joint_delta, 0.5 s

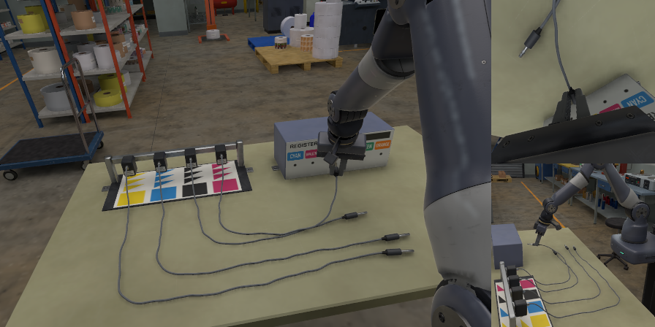R joints 7 47 82 -8 33 22, 611 -85 78, 30 -12 -95, 38 92 0, 12. Torso joints 544. Base. Camera -51 247 545, 85 -11 -52, -16 -99 -5

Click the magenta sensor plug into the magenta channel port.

R492537462616493217488
